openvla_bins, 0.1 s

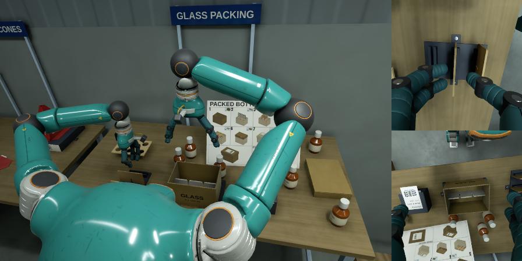R -12 27 768, 6 82 57, -96 -12 27, 126, tips 0 -75 146, 12 74 147, -12 74 147. L -257 122 1042, 6 82 57, -22 57 -79, 24, tips 0 21 145, 12 -20 147, -12 -20 147. Base. Camera 1681, -6 -82 -57

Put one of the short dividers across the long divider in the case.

128 128 128 128 128 128 255 128 128 128 128 128 128 128 128 128 128 131 131 128 128 128 36 128 127 128 128 129 128 128 129 128 128 128 128
